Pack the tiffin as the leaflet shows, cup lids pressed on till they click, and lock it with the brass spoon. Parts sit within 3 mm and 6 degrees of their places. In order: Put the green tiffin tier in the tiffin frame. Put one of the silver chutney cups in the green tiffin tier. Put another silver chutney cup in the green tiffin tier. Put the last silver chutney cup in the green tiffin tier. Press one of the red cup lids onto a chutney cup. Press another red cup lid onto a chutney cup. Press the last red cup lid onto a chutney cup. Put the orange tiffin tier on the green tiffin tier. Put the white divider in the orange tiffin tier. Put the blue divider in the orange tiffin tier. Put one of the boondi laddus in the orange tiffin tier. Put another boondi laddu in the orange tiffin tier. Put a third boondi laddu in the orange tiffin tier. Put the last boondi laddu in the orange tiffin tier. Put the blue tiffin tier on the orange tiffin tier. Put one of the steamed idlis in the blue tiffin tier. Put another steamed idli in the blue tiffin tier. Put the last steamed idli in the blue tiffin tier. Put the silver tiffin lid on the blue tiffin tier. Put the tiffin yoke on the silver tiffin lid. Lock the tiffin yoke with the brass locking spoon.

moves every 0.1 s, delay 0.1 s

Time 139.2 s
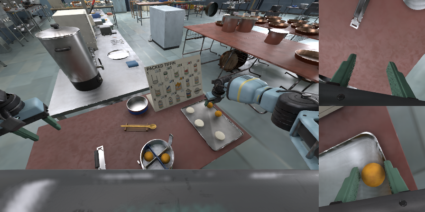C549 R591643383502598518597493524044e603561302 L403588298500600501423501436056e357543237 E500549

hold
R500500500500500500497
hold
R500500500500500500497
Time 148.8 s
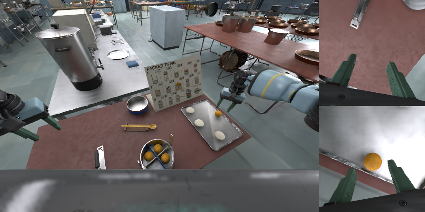C549 R600632361487598488410493544056e617555295 L403589298500600501423501436056e357543237 E500549

R497519498
R498516498
R498514498
R499509499
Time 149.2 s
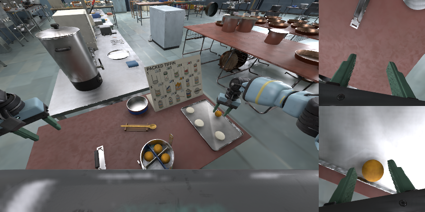C549 R599641360487598488410493544056e615559295 L403589298500600501423501436056e357543237 E500549

hold
hold
R499500500500500500497
hold
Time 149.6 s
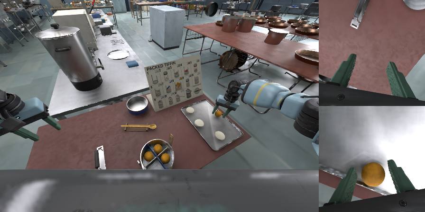C549 R599643360487598488410493544056e615560295 L403589298500600501423501436056e357543237 E500549

R500500500
R500500500500500500497
hold
R500500500500500500497
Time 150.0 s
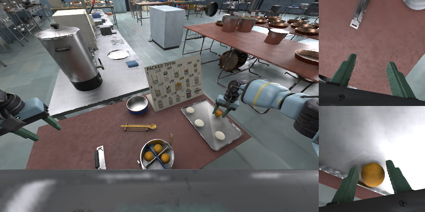C549 R598643360487598488410493544050e615561295 L403589298500600501423501436056e357543237 E500549

hold
R500500500500500500497
hold
R500500500500500500497
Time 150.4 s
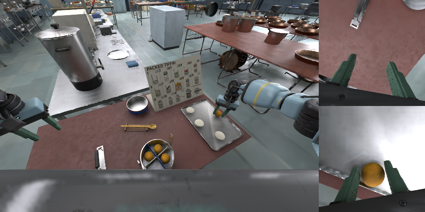C549 R599643360487598488410493544044e615561295 L403589298500600501423501436056e357543237 E500549

hold
R500500500500500500497
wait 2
R500500500500500500497
hold
R500499500
R500493500
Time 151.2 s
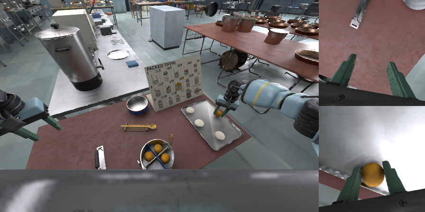C549 R599643360487598488410493544039e615561295 L403589298500600501423501436056e357543237 E500549

R500485500
R497480496
R493478489
R484479478
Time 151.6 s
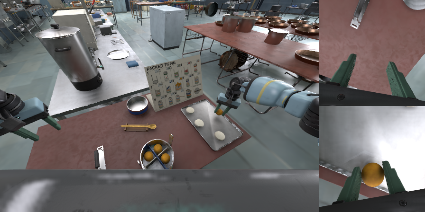C549 R598638359487598489410493544039e617557294 L403589298500600501423501436056e357543237 E500549

R475481466500499501500
R467482458500498501500e522484480
R462482455
R458483453499498500500
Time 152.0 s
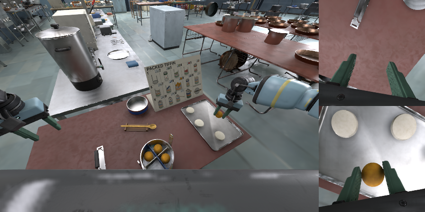C549 R590630348487598489410493543039e627551286 L403589298500600501423501436056e357543237 E500549

R457484453499498500500
R456485455499498500500
R455486455499497501500
R453486456499496501500e494493508
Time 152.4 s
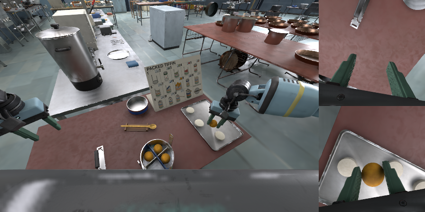C549 R569622326488599488409493540039e631547281 L403589298500600501423501436056e357543237 E500549

R452487458500497500500e487492515
R450488459500497500500e481494521
R449489460499496501500e475496526
R448490462499495501500e466497531
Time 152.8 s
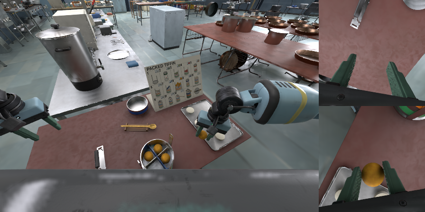C549 R548616307488599488407493535039e626544287 L403589299500600501423501436056e357543237 E500549

R446490464499495500500e457497535
R445492467500495500500e448498535
R444494469500495501500e441499532
R445495474499494501500e439499527
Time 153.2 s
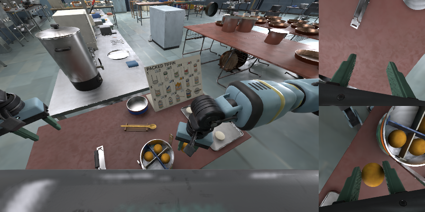C549 R528612292489598486405493529039e607543302 L403588298500600501423500436056e357543237 E500549

R450497480499494500500
R460498487500494501500
R473500492500494501500
R486501497
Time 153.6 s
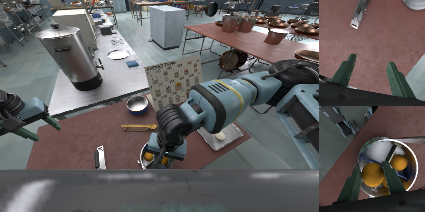C549 R503610280490598485402493519039e582543311 L403589298500600501423500436056e357543237 E500549

R495500499
hold
hold
R500501501
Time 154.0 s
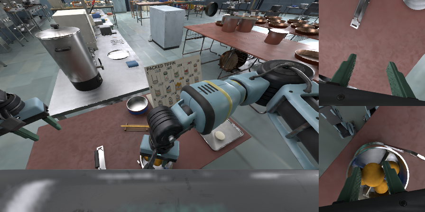C549 R499610279490598485402492517039e578544312 L403589298500600501423501436056e357543237 E500549

R500506500
R500512499
R499517498
R499519497
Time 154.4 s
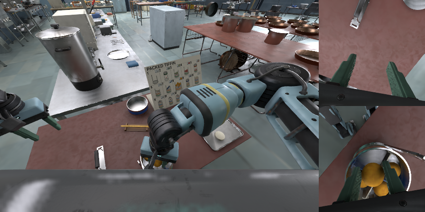C549 R499614279490598484402492517039e577545312 L403589298500600501423501436056e357543237 E500549

R498519497
R498519497
R498518497
R499516498
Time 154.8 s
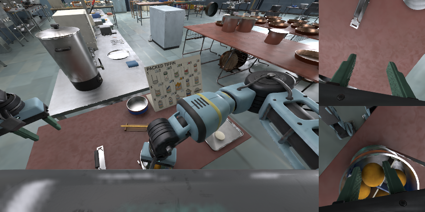C549 R499622278490598484402492517039e576551312 L403589298500600501423501436056e357543237 E500549

R499512499
R499509498
R499505499
hold
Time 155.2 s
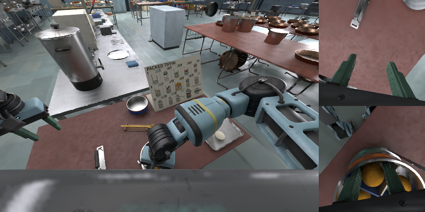C549 R498628277490598485402492517039e574555312 L403589298500600501423501436056e357543237 E500549

hold
R500500500500499500504 L505503507500500500480
L511507515500499500500
R500501500500500500500 L519512526
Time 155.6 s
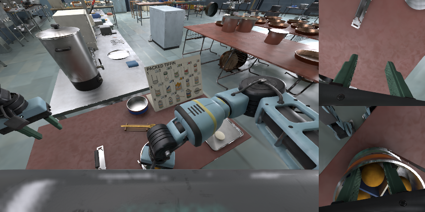C549 R498628277490598485402492516043e574555312 L405589301500600501423501436043e357543239 E500549

R500499500 L526516535500499500500e512484546
R501492501e501491501 L532520542500498500500e518482554
R502483503 L535522547501498500500e525485558
R502474505 L537523549
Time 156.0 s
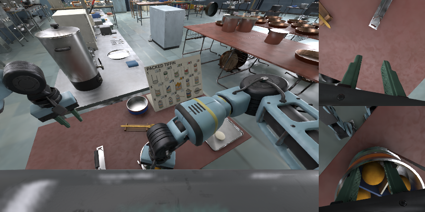C549 R498625277490598485402492516043e574554312 L417597316500600500424500434036e362536258 E500549

R504471505 L537524549501499500500
R505470505 L537523549501498500500
R508474505500501500500 L537523549
R519482509500502500500 L537522550501498499500e545508544
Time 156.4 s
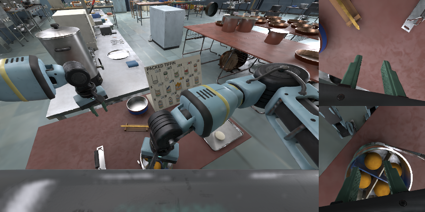C549 R500613279490598485402492516043e578546312 L434607338500600500426500433036e377535282 E500549

R531489512501503499500 L537522549e548510540
R544490515501505499500 L534521544501499500500e547514533
R553489518501506499500 L530518538501499500500e543515526
R558487518501507499500 L521512528501498500500
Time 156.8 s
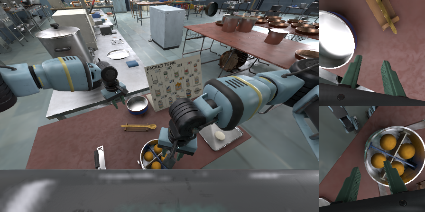C549 R513607284490599486403493521043e593541308 L447616356501600499427500431036e398540300 E500549

R559488516501507498500 L513509518
R559487515502508498500e558491456 L506502509
R559487514502509498500e553493451 L501501502
R560487513502509498500e546498448
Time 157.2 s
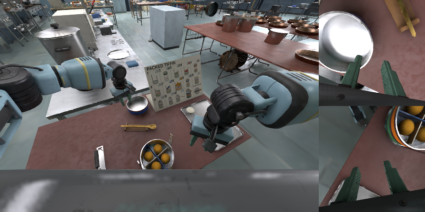C549 R542601293490599491406493534043e621538291 L454620364501600500428501430036e408544306 E500549

R561488512501509497500e542502446
R562488511502510497500e534504445
R561488510502512497500e528506446
R562488507502513496500e522507447 L500500500
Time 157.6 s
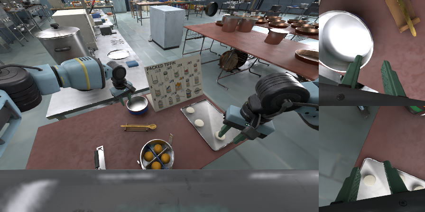C549 R569595298492600495412495547043e640538267 L454620364501600500428501430036e408544305 E500549

R561488505502514496500
R556489503502514496500
R548492500501514496500
R534494499501513496500
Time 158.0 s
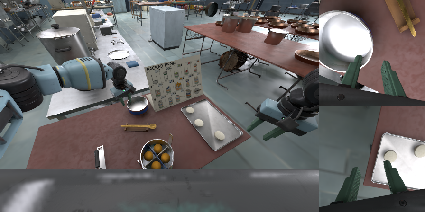C549 R592592301495600499422497562043e648542246 L454621365501600500428501430036e408544306 E500549

R520496499501510496500
R509498500501506497500
hold
hold
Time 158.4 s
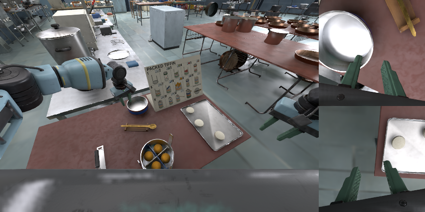C549 R602589300500600501432499573043e649544238 L454621365501600500428501430036e408544306 E500549

hold
L500509500
L500518500
L500527500
L500530501
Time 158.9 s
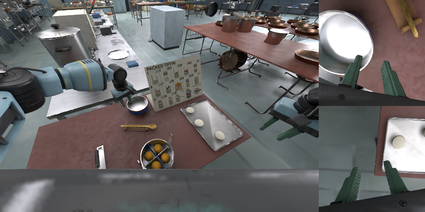C549 R602589300500600501432499573043e649544239 L454623365501600500428501430036e409547306 E500549

L500528500
L500522500
L500518500
L500516500
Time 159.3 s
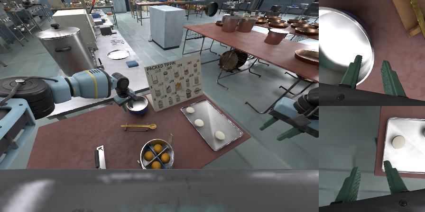C549 R602589300500600501432499573043e649544238 L454636365501600500429501430036e411554306 E500549

L500509500
hold
hold
hold
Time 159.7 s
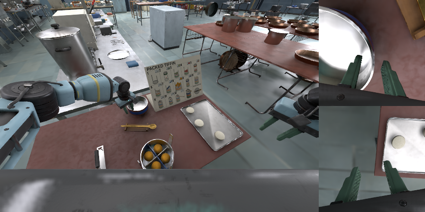C549 R602589300500600501432499573043e649544239 L454641365501600500429501430036e412556307 E500549

L500500500500500500464
hold
hold
hold
hold
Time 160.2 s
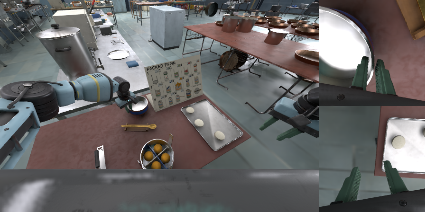C549 R602589300500600501432499573043e649544239 L454641365501600500429501430014e412556307 E500549

hold
L500499500e500496501
L500492500e498492501
L500482500e496488500
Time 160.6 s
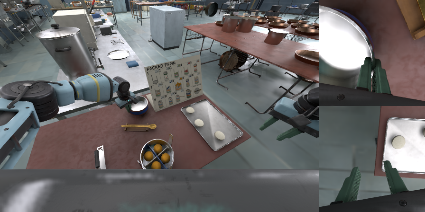C549 R602589300500600501432499573043e649544238 L454640365501600500429501430004e412556307 E500549

L500468501e492482499
L500457500e490476498
L500448499e490472497
L501440501e492469496
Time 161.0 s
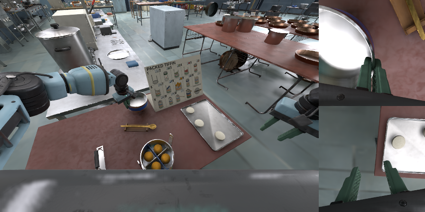C549 R602589300500600501432499573043e649544238 L454627364501600500428501430004e409548306 E500549

L501438500e494469495
L500439499e496470495
L500439500e498471495
L500444500e501475496
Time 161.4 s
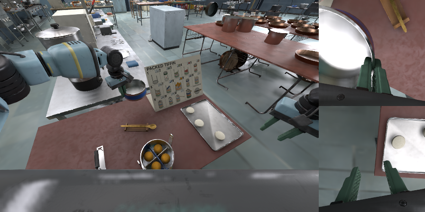C549 R602589300500600501432499573043e649544238 L454601364501600500428501430004e407534304 E500549

L500453501e502479496
L501463500500501499500e503483497
L501478498500506500500
L503486496501511500500
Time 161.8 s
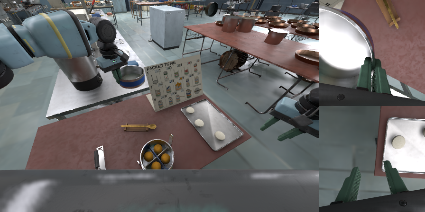C549 R602589300500600501432499573043e649544238 L454580364501600499428500431004e407525302 E500549

L508494488500517500500
L512496479500523500500
L517499470500527500500
L522501463500528499500
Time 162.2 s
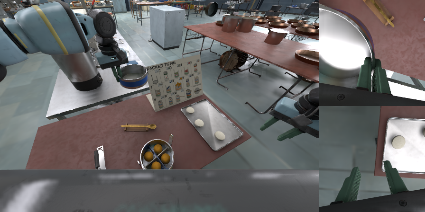C549 R602589300500600501432499573043e649544238 L457576359500600500412500452004e405523301 E500549

L524503458500529499500e490497494
L526505455500529499500e495496496
L527507453500529500500e499499499
L528507452499529500500e502500501
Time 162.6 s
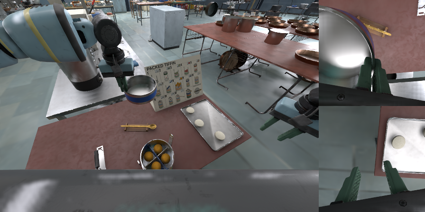C549 R602589300500600501432499573043e649544238 L467578341501600501400501494004e402522299 E500549

L529509452499529500500e506501504
L529508452500529499500e510500505
L528508452499529499500e513500506
L526507455499529499500
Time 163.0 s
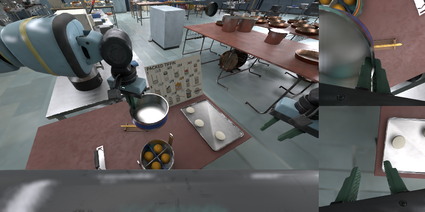C549 R602589300500600501432499573043e649544238 L479581319500600501408500538004e404522300 E500549

L522507463499526500500
L516506472499521500500
L510503483499515499500
R500500500 L505501492500510499500
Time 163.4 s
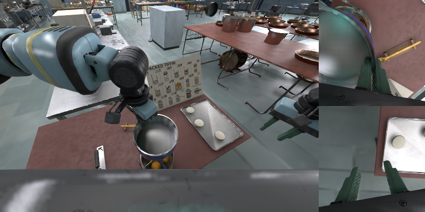C549 R602589300500600501432499573043e649544238 L488584303500600500429500571004e411523303 E500549

L501500497500505500500
L500500499
hold
hold
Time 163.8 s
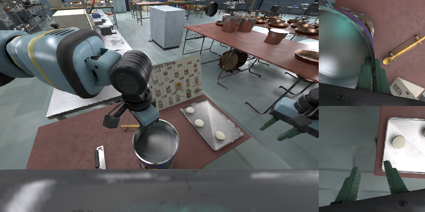C549 R602589300500600501432499573043e649544238 L490585301501600500436500577004e412523304 E500549

L500505500
L500511500
L500515500
L500516500
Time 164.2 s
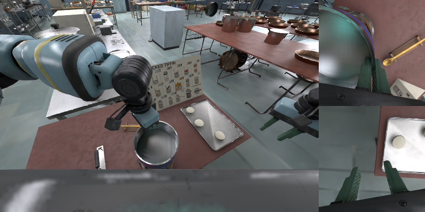C549 R602589300500600501432499573043e649544238 L490587301500600500436500577004e412524304 E500549

L500522500e501510503
L500529500e502513504
L501534500e503518505
L501536500e503520505
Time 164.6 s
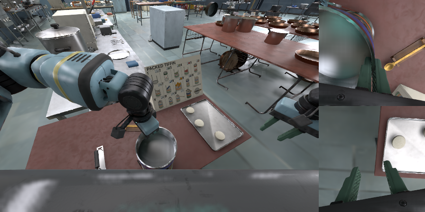C549 R602589300500600501432499573043e649544238 L490597301500600500436500577004e413529306 E500549

L500530500
L500522500
L500515500
L500511500
